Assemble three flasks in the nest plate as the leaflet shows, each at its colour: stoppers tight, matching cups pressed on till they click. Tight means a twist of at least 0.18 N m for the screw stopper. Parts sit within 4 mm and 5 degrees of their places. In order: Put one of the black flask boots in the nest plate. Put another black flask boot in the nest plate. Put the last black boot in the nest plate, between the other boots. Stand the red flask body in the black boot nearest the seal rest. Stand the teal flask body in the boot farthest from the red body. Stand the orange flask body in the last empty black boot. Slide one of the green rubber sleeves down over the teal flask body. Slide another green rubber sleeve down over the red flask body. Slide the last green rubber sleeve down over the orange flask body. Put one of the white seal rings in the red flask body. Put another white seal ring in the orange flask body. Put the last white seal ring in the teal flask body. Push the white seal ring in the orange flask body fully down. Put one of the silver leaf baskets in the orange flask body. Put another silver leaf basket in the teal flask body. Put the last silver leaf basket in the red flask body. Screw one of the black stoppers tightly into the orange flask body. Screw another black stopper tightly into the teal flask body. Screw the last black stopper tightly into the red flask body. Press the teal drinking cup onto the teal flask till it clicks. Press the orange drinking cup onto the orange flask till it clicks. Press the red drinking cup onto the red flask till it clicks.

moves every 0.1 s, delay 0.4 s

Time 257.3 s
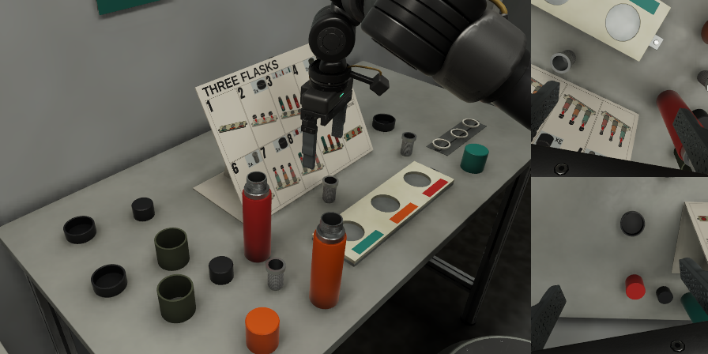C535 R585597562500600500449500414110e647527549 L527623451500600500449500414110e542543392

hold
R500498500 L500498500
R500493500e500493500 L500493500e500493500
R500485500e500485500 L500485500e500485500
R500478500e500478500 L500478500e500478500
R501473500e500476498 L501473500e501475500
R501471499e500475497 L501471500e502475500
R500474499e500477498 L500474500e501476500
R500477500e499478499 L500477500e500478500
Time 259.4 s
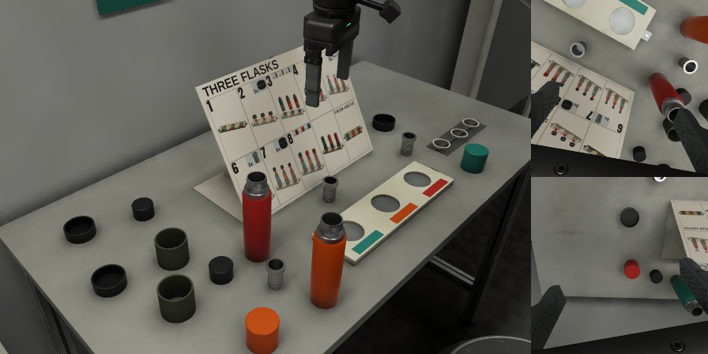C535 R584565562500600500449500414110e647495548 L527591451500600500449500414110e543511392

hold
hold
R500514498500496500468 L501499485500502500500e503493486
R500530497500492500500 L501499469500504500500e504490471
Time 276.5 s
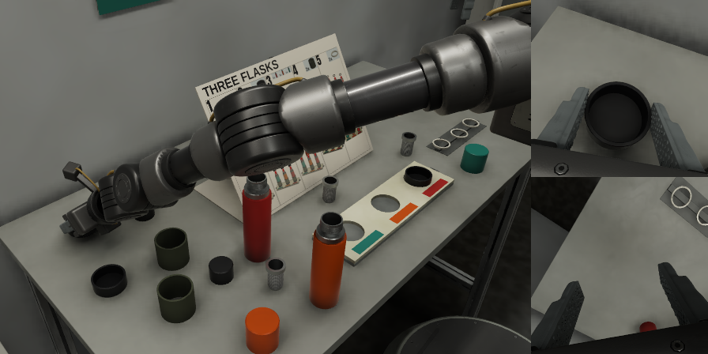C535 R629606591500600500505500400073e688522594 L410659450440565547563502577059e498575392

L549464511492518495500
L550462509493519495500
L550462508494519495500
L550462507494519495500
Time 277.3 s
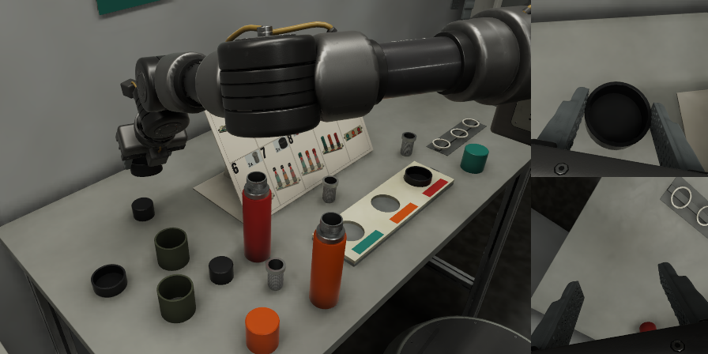C535 R629606591500600500505500400073e688522594 L450628459474581552593507537059e503552374

L560486500499524494500
L561502498500524494500e505500489
L560516496502524494500e505504490
L560524494504524494500e505510489
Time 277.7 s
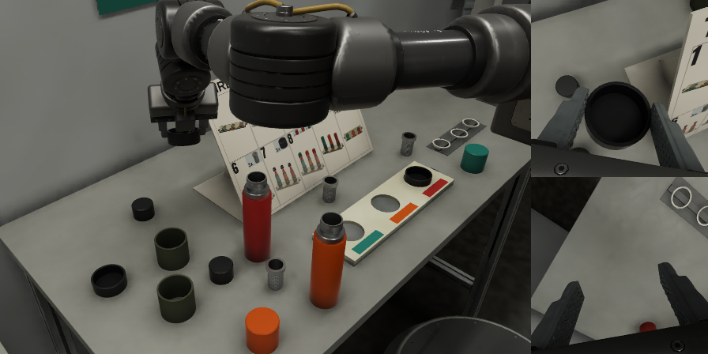C535 R629606591500600500505500400073e688522594 L468615460491584553599503513059e505547369

L559525492505523495500
L559525490506522495500
L558525489507522495500
L557525487508522495500
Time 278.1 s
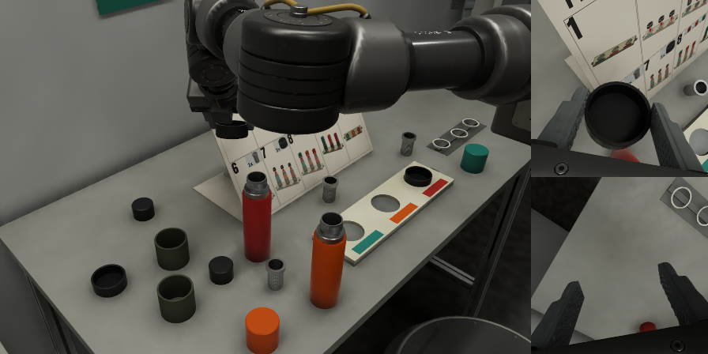C535 R629606591500600500505500400073e688522593 L494618459517583553597496476059e507548365

L557524486510521494500
L556523484511520494500
L554523482511519495500
L548520483510516496500
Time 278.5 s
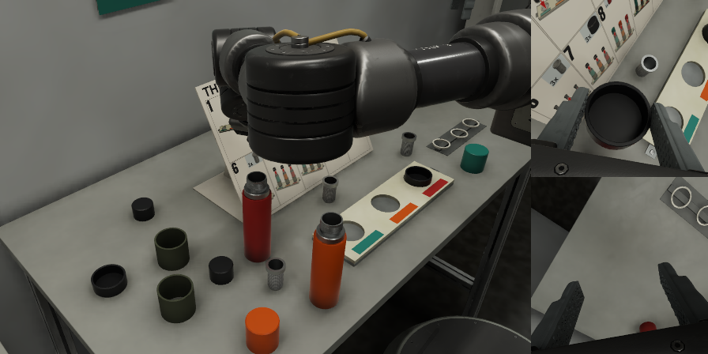C535 R629606591500600500505500400073e688522593 L517628455537577552585494448059e509555361

L538515486509512496500e504513495
L522508492505507497500e503510497
L508503497502503499500
hold
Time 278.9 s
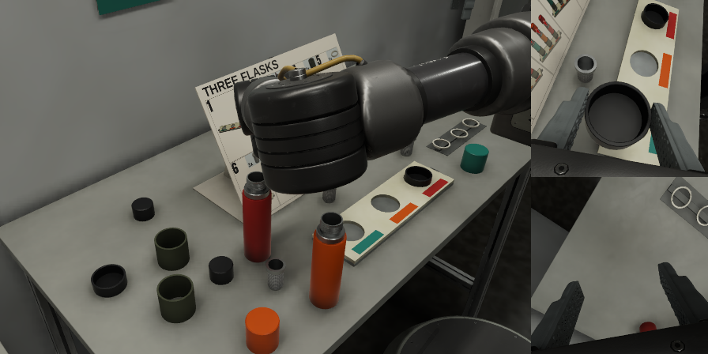C535 R629606591500600500505500400073e688522593 L536636449554567551570497429059e511561358

L500500500
hold
L500506500
L500517500
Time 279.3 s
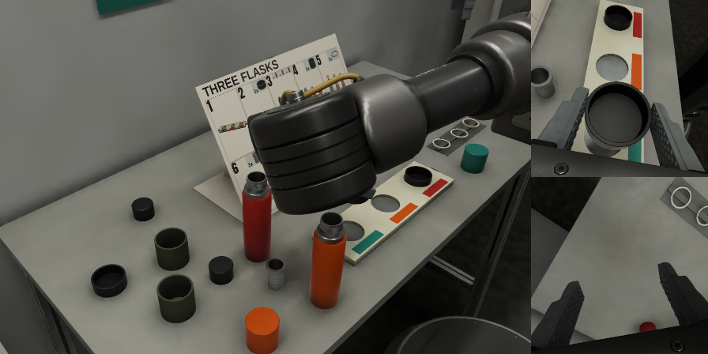C535 R629606591500600500505500400073e688522594 L544639446560562550564500423059e512563357

L500526501
L500528501
L500526500
L500525500
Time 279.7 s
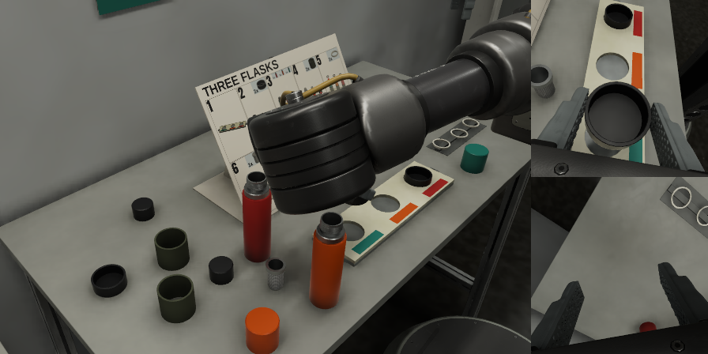C535 R629606591500600500505500400073e688522594 L544644446560562550564500423059e511564358

L500524500
L500524500
L500521499
L500514500
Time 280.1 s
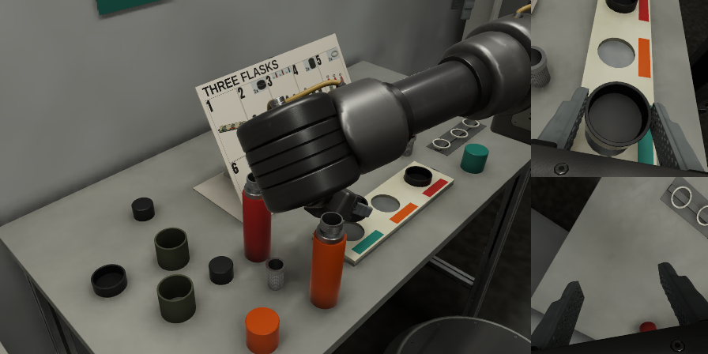C535 R629606591500600500505500400073e688522594 L544653447560562550564500423059e508568363

L500509500
L500509500
L500508500
L500504500
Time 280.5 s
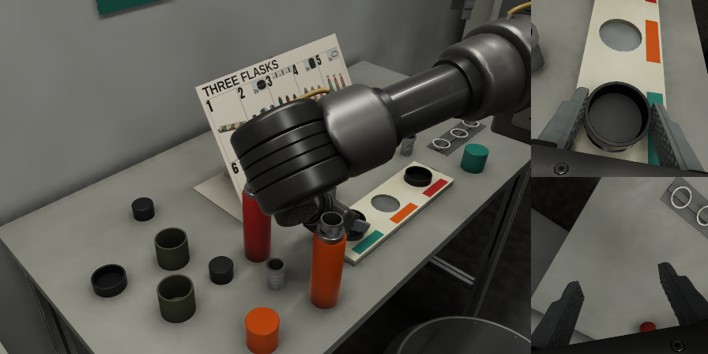C535 R629606591500600500505500400073e688522594 L544661447560562550564500423059e507572367

hold
hold
L500501500500500500515
hold
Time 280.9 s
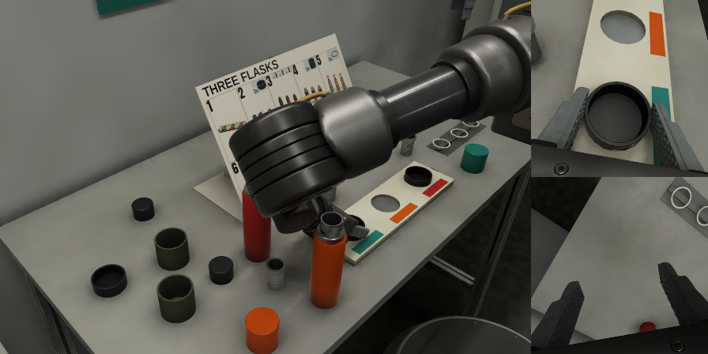C535 R629606591500600500505500400073e688522594 L544664447560562550564500423059e506573368

hold
hold
hold
hold
L498483500498499500500
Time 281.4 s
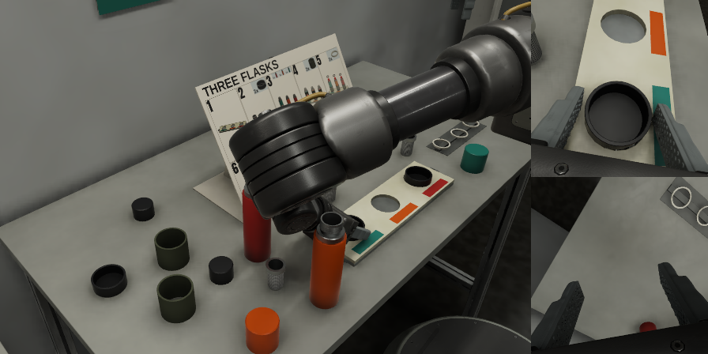C535 R629606591500600500505500400073e688522594 L544664447560562550564500423074e506573368

L494466500496497499500
L485452502493494499500
L477449502488490498505
L468449503484486498500
L461453503481483497500
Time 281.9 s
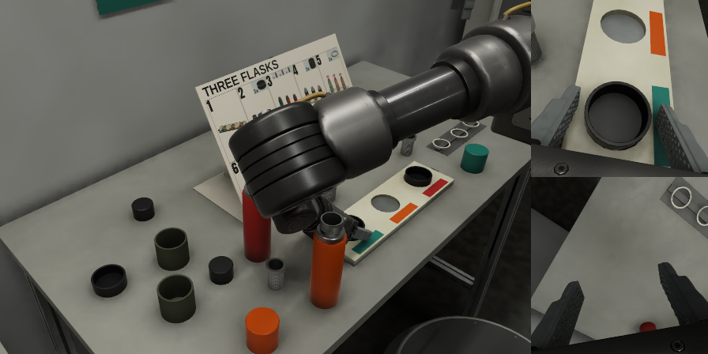C535 R629606591500600500505500400073e688522594 L543660447560563550565499424074e507570365

L453461502477478497500
L446469500475473498500
L441481498473469499500
L436490495473465499500
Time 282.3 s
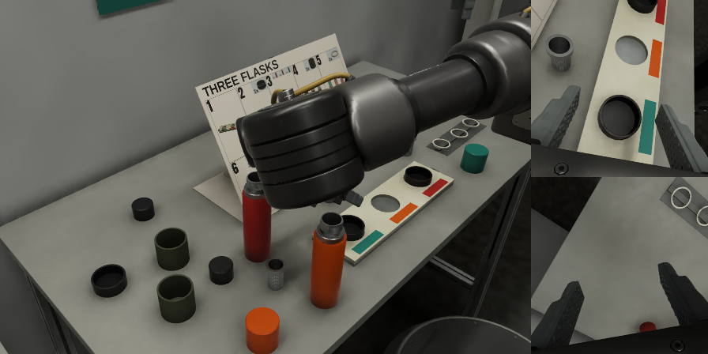C535 R629606591500600500505500400073e688522594 L531638448552571546577483439079e510562359

L435500493474463500500e487486526
L435508489476461502500e489488526
L436516486478460504500
L437521483480459505500
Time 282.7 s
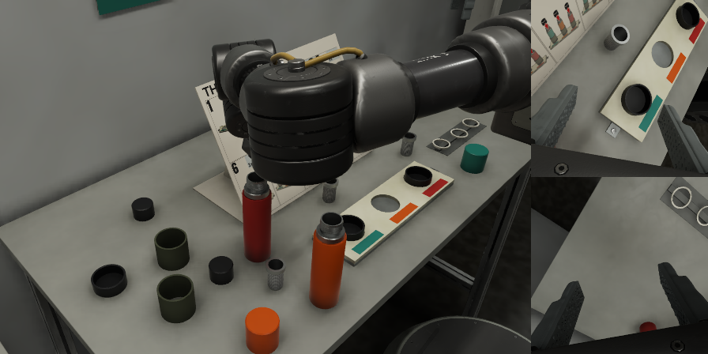C535 R629606591500600500505500400073e688522594 L508629447537585537593466484079e507556365

L439524481483459506500
L441526478485460508500
L442526475487460510500
L443526473489459511500
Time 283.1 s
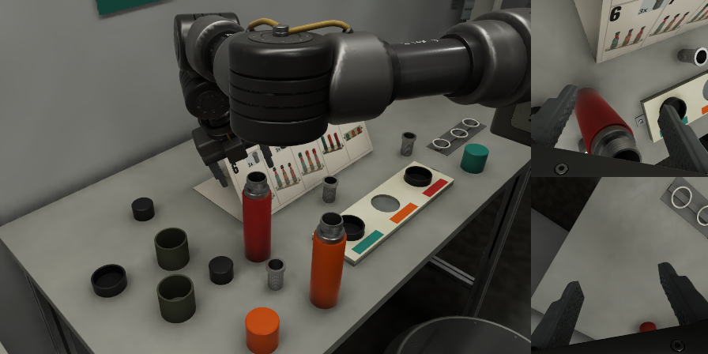C535 R629606591500600500505500400073e688522593 L486633442520594526588471537079e503553374

L444525471492459512500
L445525469494460513500e496510514
L446524466496461515500
L448523465498462516500
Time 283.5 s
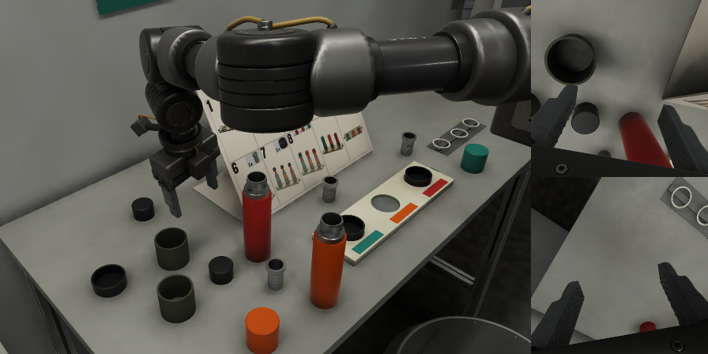C535 R629606591500600500505500400073e688522593 L463643434499599513556490582079e500556380

L456521467499467515500
L464516473500473513500
L479509484500485508500
L491504493500494504500
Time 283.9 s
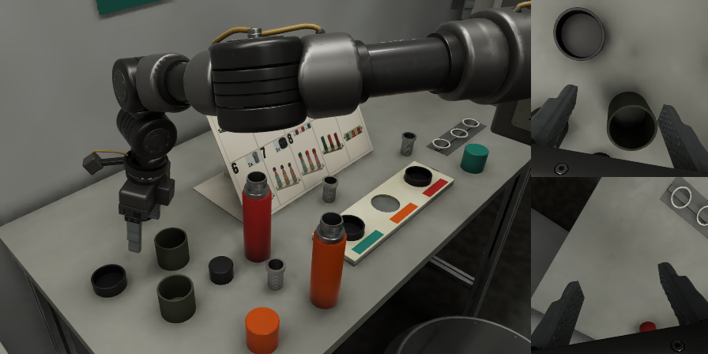C535 R629606591500600500505500400073e688522594 L439653420477597498500502600079e498561385

hold
hold
L501501500500500500500
L501507500
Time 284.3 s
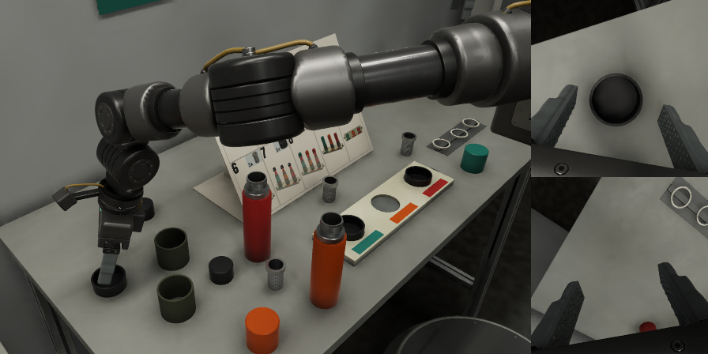C535 R629606591500600500505500400073e688522594 L430657413468594492475500597079e498565387

L501517501
L501523501
L501523501
L500516501
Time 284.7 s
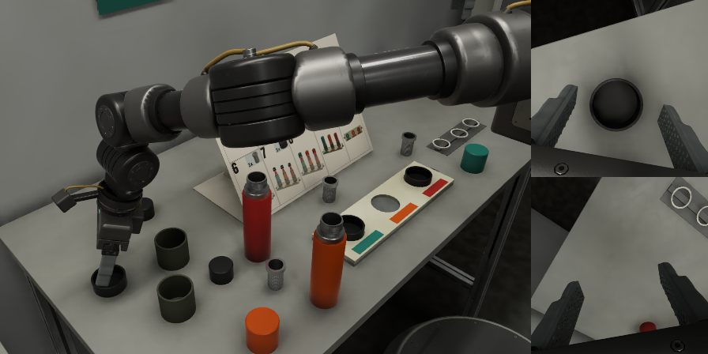C535 R629606591500600500505500400073e688522594 L430658412467594491475500597079e498566387

hold
hold
hold
L501500500500500500477
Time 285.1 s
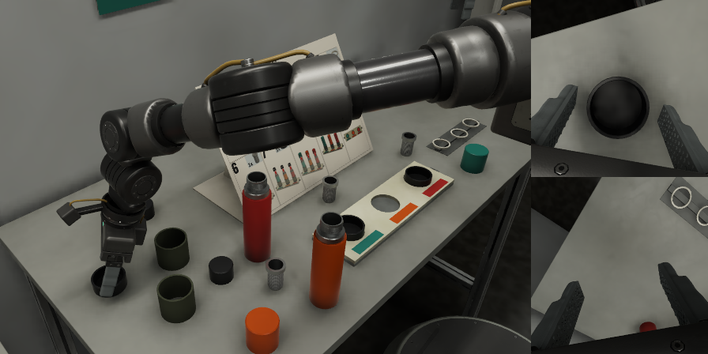C535 R629606591500600500505500400073e688522594 L430666413467594491475500597079e498570390

L500500500
hold
hold
L500500500500500500495
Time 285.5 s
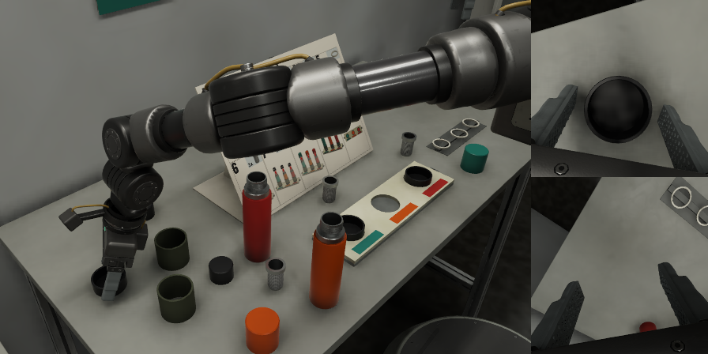C535 R629606591500600500505500400073e688522594 L430667413467594492475500597079e498571390

hold
hold
hold
L506485505500499500500
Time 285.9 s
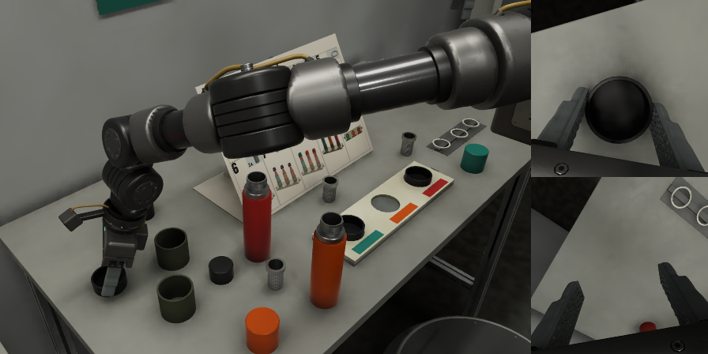C535 R629606591500600500505500400073e688522594 L430667413467594492475500597058e498571390

L512470511500497500500
L521459519501494499500
L529458526501492498500
L535462531501490498500e498479503
Re501500500 L538467534500489498500e497480511
L541471535500489498500e497477517
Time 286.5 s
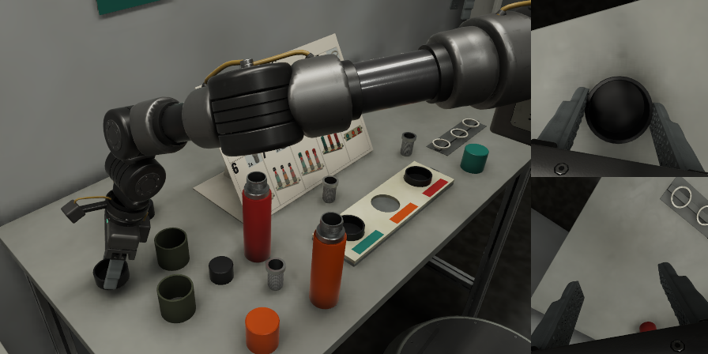C535 R629606591500600500505500400073e688522594 L434658417467594491471499596058e498565387

L543474534500488498500e496471524
L546474534500488498500e497466528
L547474532500488498500e499462531
L548474530500488498500e501462534
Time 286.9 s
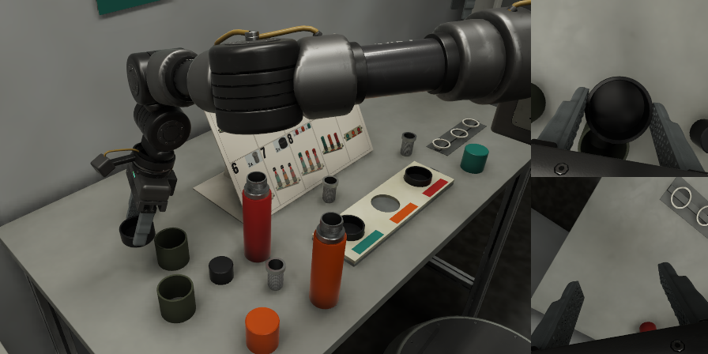C535 R629606591500600500505500400073e688522594 L447645428470595488460499592058e497557389

L548475529500487499500e504460535
L550478528500487499500e506463537
L552482527500487498500e508468540
L553493526499487498500e508476543
